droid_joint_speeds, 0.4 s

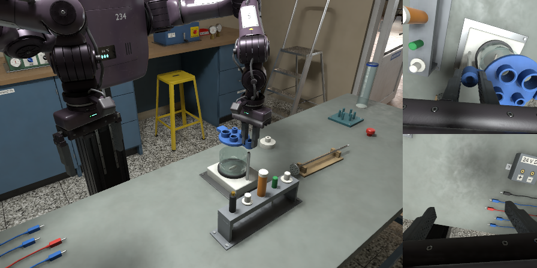R joints 131 53 -126 123 -76 19 148, 405 -233 307, 0 0 -100, 12 -99 0, 110. L joints 102 41 -117 97 -70 6 -125, 495 213 189, 0 0 -100, -100 0 0, 25. Torso joints 827. Base. Camera 943 -444 650, -62 62 -48, 71 70 -2

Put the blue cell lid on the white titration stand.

[0.00, 0.00, 0.00, 0.00, 0.00, 0.00, 0.00, 0.00, -0.04, -0.02, -0.01, -0.04, 0.04, -0.02, -0.01, 1.00, 0.000, 0.000, 0.000, 0.000]
